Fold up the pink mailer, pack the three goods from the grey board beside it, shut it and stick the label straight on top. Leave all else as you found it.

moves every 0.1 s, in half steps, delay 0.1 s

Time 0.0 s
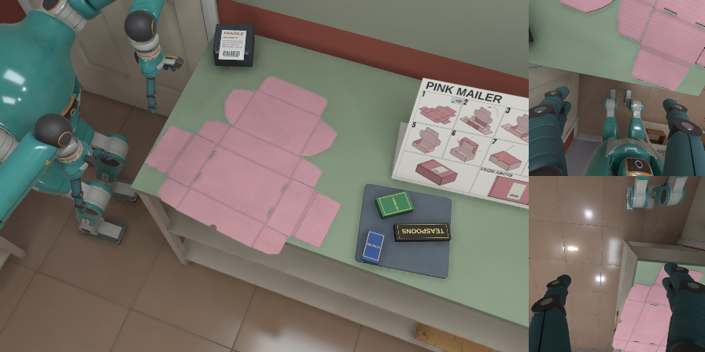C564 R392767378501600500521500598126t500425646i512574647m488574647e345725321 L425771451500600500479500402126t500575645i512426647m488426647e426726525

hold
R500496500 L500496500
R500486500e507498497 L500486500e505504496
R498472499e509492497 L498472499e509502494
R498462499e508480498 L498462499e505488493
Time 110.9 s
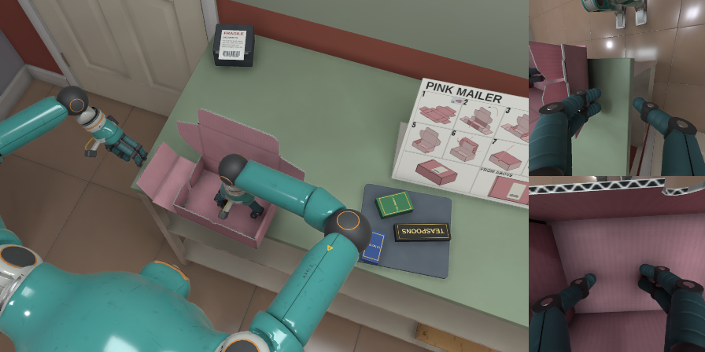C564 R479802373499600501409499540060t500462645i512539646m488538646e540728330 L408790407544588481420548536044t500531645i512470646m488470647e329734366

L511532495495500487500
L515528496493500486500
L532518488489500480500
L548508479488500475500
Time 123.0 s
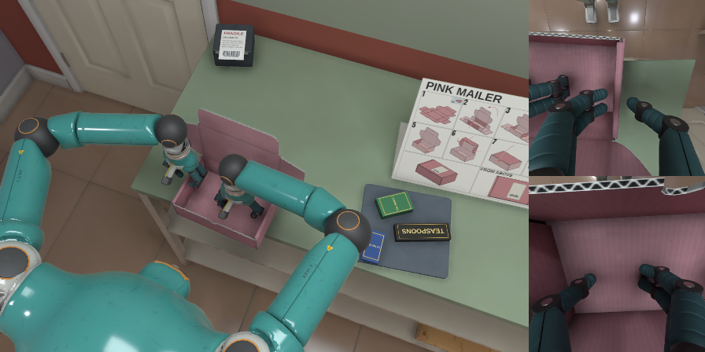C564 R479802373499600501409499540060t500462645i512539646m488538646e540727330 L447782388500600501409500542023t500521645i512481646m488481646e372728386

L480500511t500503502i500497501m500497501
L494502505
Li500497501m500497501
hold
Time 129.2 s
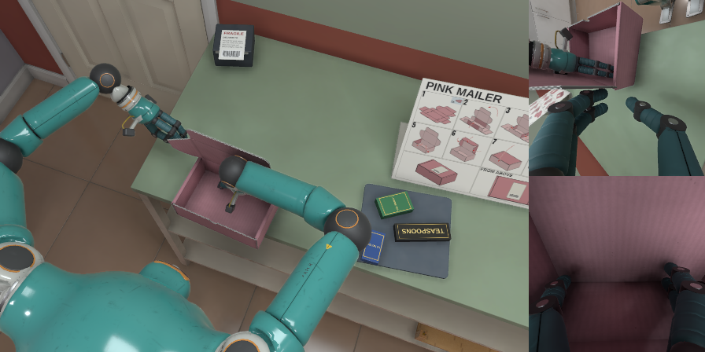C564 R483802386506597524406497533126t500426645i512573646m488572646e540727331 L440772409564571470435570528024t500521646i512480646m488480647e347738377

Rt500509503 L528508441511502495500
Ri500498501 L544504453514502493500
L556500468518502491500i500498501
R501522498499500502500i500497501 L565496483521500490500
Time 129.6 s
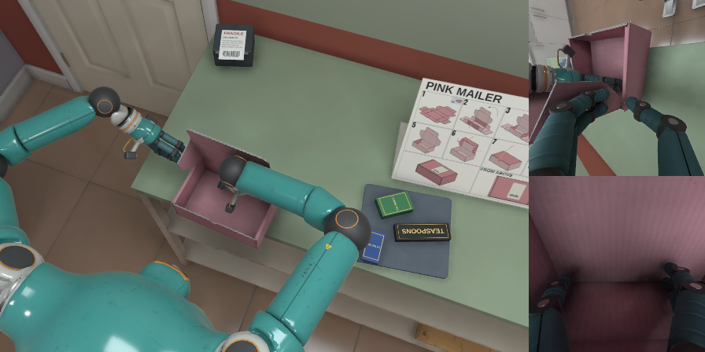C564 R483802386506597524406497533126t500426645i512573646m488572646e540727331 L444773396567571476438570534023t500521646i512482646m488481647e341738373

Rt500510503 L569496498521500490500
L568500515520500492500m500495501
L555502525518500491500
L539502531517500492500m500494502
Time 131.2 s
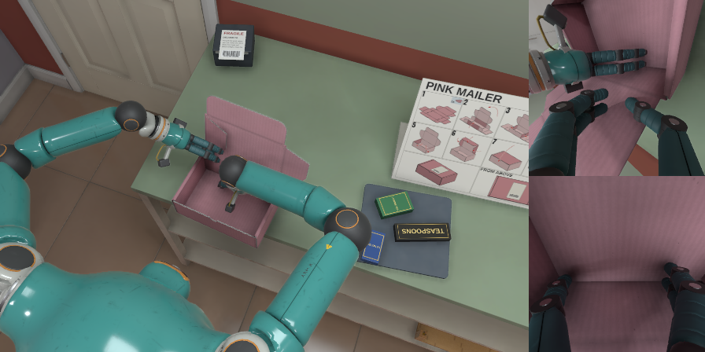C564 R483802387506597525406497534126t500426646i512572647m488572646e540727331 L464773400575566494446566553023t500520645i512480647m488480647e351743377

R499512497 L437500472472500512500
R499506497 L421504488472500512500m500503499
R498502499 L416506506475500512500
R502502508t500508502 L415508515482500509500
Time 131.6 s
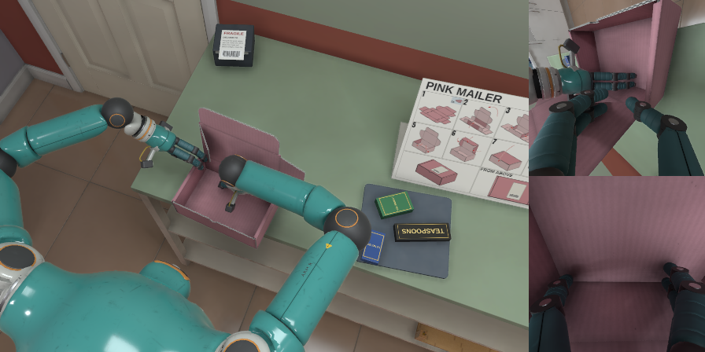C564 R483802387506597524406498533126t500429646i512572647m488572646e540726331 L452773395569570482441570541024t500521646i512480647m488479647e343739374

R504504522501496503500 L421510516487498505500t500504500i500496500m500496500
R509506537501494503500t500503501i500498501 L447510514482490505500t500512500i500488500m500487501
R511506548499492502500t500502500 L475506512475482505500t500520500i500480500m500480501
R514506553499492502500t500501500i500501500 L490502510471478507500t500525500i500475500m500475500
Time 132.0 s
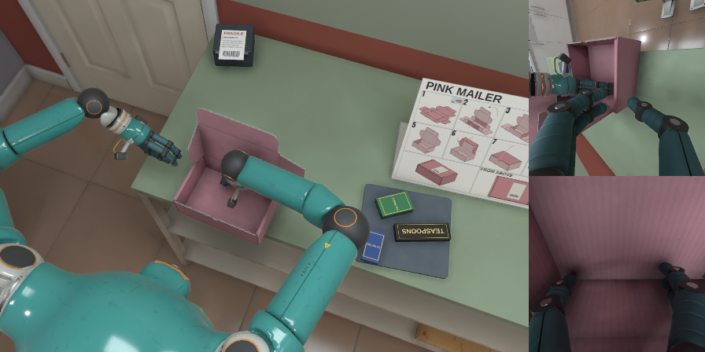C564 R484802391505597524405497531120t500433647i512567648m488572646e538726332 L436774398567570475436571529032t500526646i512476647m488476647e336737370

R514506553501494503500t500499499i500502499 L492502512470476509500t500521499i500478499m500478499
R511506544502494501500t500498499 L492502509471478507500t500513499i500486499e501492503
R507502532t500502499i500499498m500495500 L492502509471478507500
R500484514499498502500t500511499i500491499m500488500e493486507 L490502510471476507500
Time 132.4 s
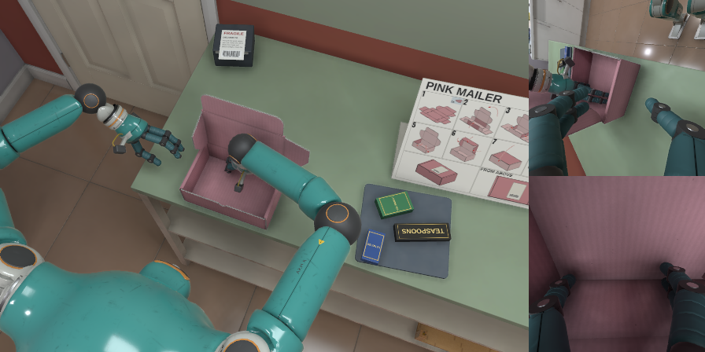C564 R487802401504597524404498527122t500431646i512568648m488572646e534727334 L434774400568568471430571502083t500551645i512451647m488450647e336736370

R493460500494502501500i500490499m500488500 L492504509471476507500m500499500
R487432491492506502500t500508500i500489500m500488500 L490502508473476508500
R484416484489508502500t500505500i500489500m500488500 L490502508471478507500
R491412474487508501500t500504500i500489500m500488500 L492502509471478507500
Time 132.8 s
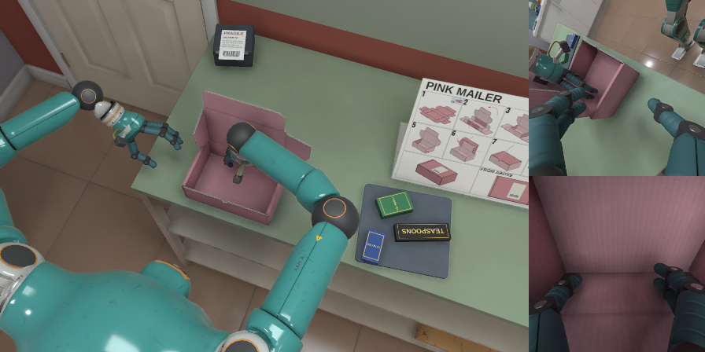C564 R485793402504598521404498528099t500442646i512558647m488559647e533722335 L432774402570565469428565474087t500553645i512448646m488448646e335736370

R500420461486506503500t500505500i500496500m500495500 L492504509471476507500
R518442442486504503500t500506500i500496500m500495500e535462478 L492502509471476507500
R535466427486502503500t500503500i500499500m500499500e551472464 L490502508473478508500
R545480419485502504500t500510501i500488500m500488500e559484456 L490502508473478508500
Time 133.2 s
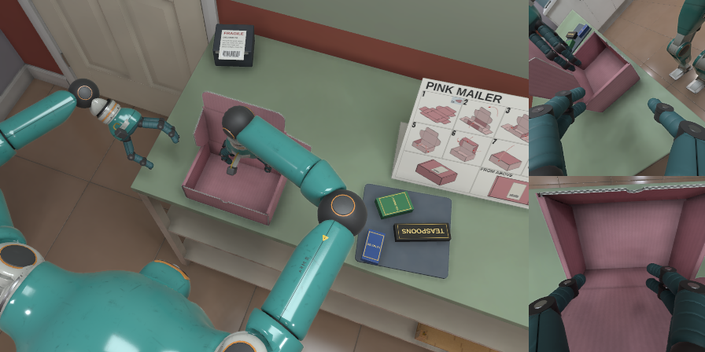C564 R486776393503599511406499533084t500448646i512549647m488549647e537713333 L430775404572561467432552448087t500553645i512448646m488448646e335736370

R545486419487500505500t500500499i500498500m500498500e558490450 L492500509471476507500
R537492435489500502500t500502499 L492502509471476507500
R527496453492500502500 L490502508471478507500
R514500476 L490504508471478507500
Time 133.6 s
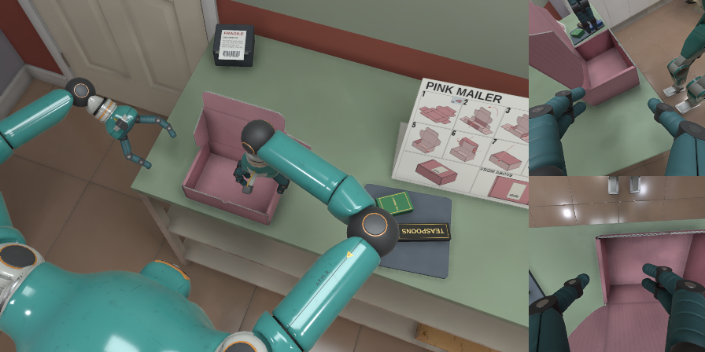C564 R495772377501600502406500534076t500452646i512544647m488544647e549710323 L428774406574558467441535428087t500553645i512448646m488448646e334735370

R505500493 L492500509472476505500
L489500509473476508500
L490502508471478507500
L492502509472478505500e494490498
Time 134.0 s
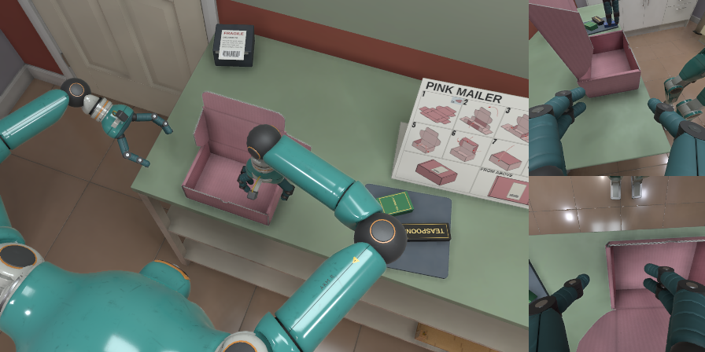C564 R497772373500600500406500534076t500453645i512546647m488546647e551710321 L426775408577555468453514413087t500553645i512448646m488448646e333735369

L493502507474478506500e494490498
L493500507478480507500
L494500505483486503500
L496502502492494502500
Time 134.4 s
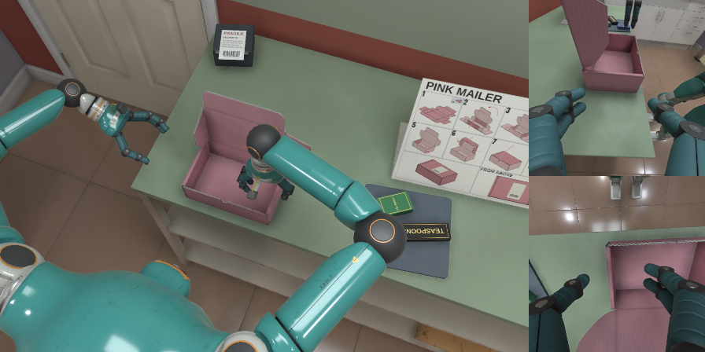C564 R497772374500600500406500534076t500453645i512546647m488546647e551710321 L424774410580552470468495405087t500553645i512448646m488448646e332733369

L500502500497498501500
hold
hold
hold
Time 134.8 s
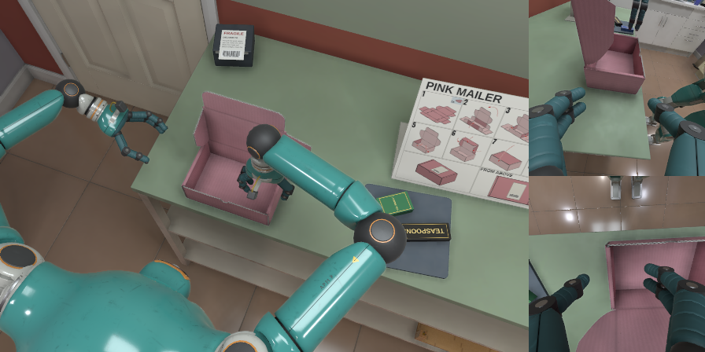C564 R497772374500600500406500534076t500453645i512546647m488546647e551710321 L424775410581551470471490405087t500553645i512448646m488448646e332733368

hold
L498500499
L499500497
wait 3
B504500498
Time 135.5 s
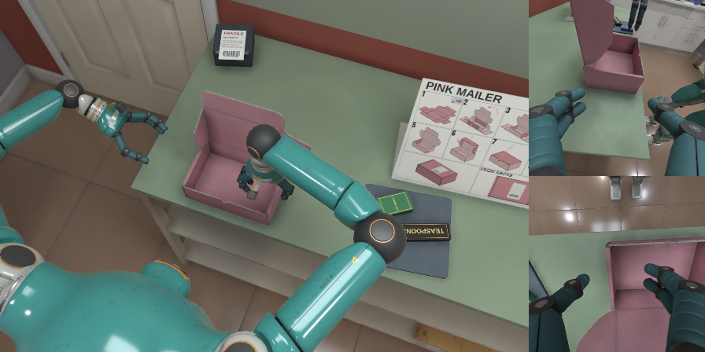C564 R497772374500600500406500534076t500453645i512546647m488546647e551710321 L424775410581551470471490405087t500553645i512448646m488448646e332733368

B517500491
B531500483
B537501479
B533501482
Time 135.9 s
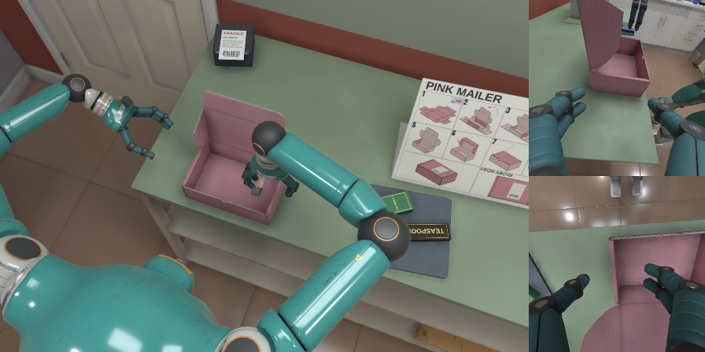C564 R501772377500600501407500536076t500453645i512546647m488546647e555710324 L429774415580551469469491406087t500553645i512448646m488448646e336733377

B518500490
hold
hold
hold
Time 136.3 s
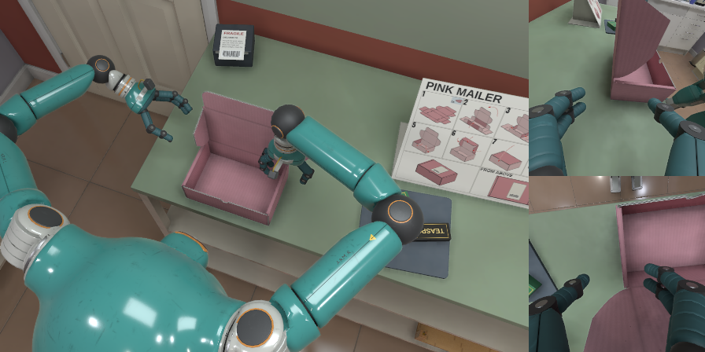C564 R509773385500600500408500540076t500453645i512546647m488546647e560710329 L438775426578551465465490407087t500553645i512448646m488448646e344733390

hold
hold
hold
hold
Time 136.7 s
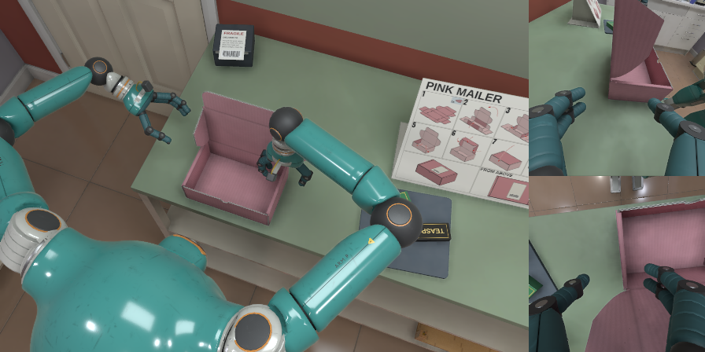C564 R508773384500600500408500539076t500453645i512546647m488546647e559710328 L438775425579551465465490407087t500553645i512448646m488448646e343733389

hold
hold
R519500486500508500500t500505500i500495500m500494500 L505504479500498500500
R542500470500518500500t500502501i500499500m500499500 L511508452
